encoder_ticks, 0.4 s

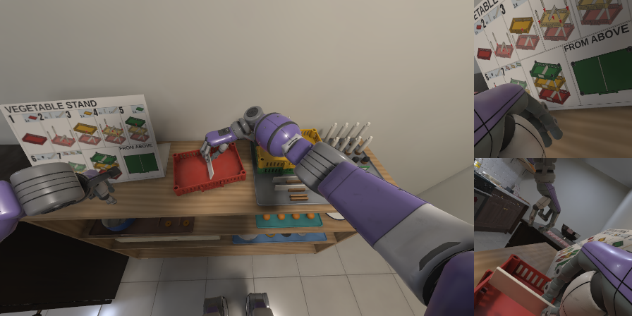R joints 69 6 -53 40 110 -76 -90, 501 70 68, -12 44 -89, -18 87 46, 0, tips 15 40 124, 24 54 125, 7 53 125, -10 43 56. L joints 51 83 -64 135 31 -81 101, 350 352 99, 0 0 -100, -76 -65 0, 27, tips 15 -26 124, 24 -68 125, 6 -67 125, -10 -41 66. Torso joints 518. Base. Head -4 50. Camera 106 -6 530, 64 -5 -76, -7 -100 0
2831,2121,1447,2498,3303,1184,1018,0,15,40,124,24,54,125,7,53,125,-10,43,56,2633,2997,1320,3582,2400,1124,3194,27,15,-26,124,24,-68,125,6,-67,125,-10,-41,66,518,0,0,2048,2001,2615

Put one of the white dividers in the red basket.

2814,2131,1449,2524,3296,1201,1003,0,17,58,117,22,46,121,5,42,119,-10,43,56,2633,2998,1320,3582,2400,1125,3194,27,15,-25,124,24,-67,126,6,-67,125,-10,-40,66,518,0,0,2048,2002,2615
